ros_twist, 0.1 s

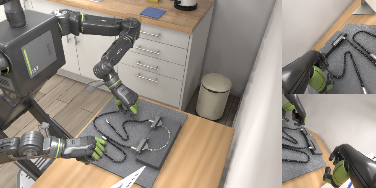R 509 -233 96, 47 22 -86, 63 60 50, 9, tips 17 29 106, 18 64 108, 6 43 74, -10 40 66, -21 39 60. L 481 34 45, 16 3 -99, -96 23 -15, 9, tips 18 -30 106, 17 -65 108, 7 -43 74, -10 -40 66, -22 -39 60. Base. Camera 851 -666 830, -32 70 -64, 90 43 2

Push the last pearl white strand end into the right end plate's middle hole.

right_twist: {linear: {x: 0.000, y: 0.000, z: 0.000}, angular: {x: 0.00, y: 0.00, z: 0.00}}
right_gripper: {position: 0.010}
right_thumb: {thumb_x: 0.000, thumb_y: 0.000, thumb_z: 0.000}
right_index: {index_x: 0.000, index_y: 0.000, index_z: 0.000}
right_middle: {middle_x: 0.000, middle_y: 0.000, middle_z: 0.000}
right_ring: {ring_x: 0.000, ring_y: 0.000, ring_z: 0.000}
right_little: {little_x: 0.000, little_y: 0.000, little_z: 0.000}
left_twist: {linear: {x: -0.072, y: -0.043, z: -0.021}, angular: {x: 0.02, y: 0.13, z: 1.20}}
left_gripper: {position: 0.009}
left_thumb: {thumb_x: 0.000, thumb_y: 0.000, thumb_z: 0.000}
left_index: {index_x: 0.000, index_y: 0.000, index_z: 0.000}
left_middle: {middle_x: 0.000, middle_y: 0.000, middle_z: 0.000}
left_ring: {ring_x: 0.000, ring_y: 0.000, ring_z: 0.000}
left_little: {little_x: 0.000, little_y: 0.000, little_z: 0.000}
cmd_vel: {linear: {x: 0.000, y: 0.000}, angular: {z: 0.00}}
